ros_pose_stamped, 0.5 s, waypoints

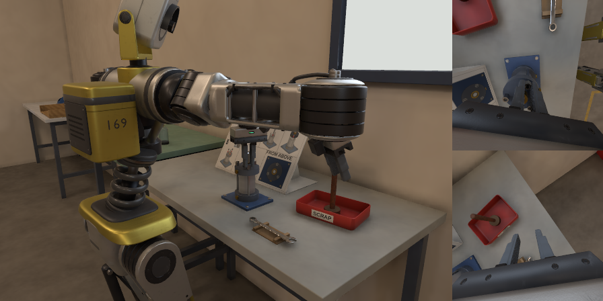R 361 -378 199, 37 -18 -91, -45 -89 0, 32. L 380 -46 146, 0 0 -100, -91 40 0, 12. Base. Camera -364 -765 473, 64 72 -26, 74 -67 -2
right_pose: {position: {x: 0.3608, y: -0.3778, z: 0.1989}, orientation: {x: 0.952, y: -0.225, z: 0.204, w: 0.046}}
right_gripper: {position: 0.0325}
left_pose: {position: {x: 0.3798, y: -0.0457, z: 0.1462}, orientation: {x: -0.546, y: 0.838, z: 0.001, w: 0.002}}
left_gripper: {position: 0.0122}
base: {forward: 0.0000, left: 0.0000, turn_left: 0.000}

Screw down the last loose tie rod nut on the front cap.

right_pose: {position: {x: 0.3609, y: -0.3779, z: 0.1990}, orientation: {x: 0.952, y: -0.225, z: 0.204, w: 0.046}}
left_pose: {position: {x: 0.3791, y: -0.0462, z: 0.1461}, orientation: {x: 0.020, y: 1.000, z: -0.001, w: -0.002}}
left_gripper: {position: 0.0002}
base: {forward: 0.0000, left: -0.0001, turn_left: 0.000}
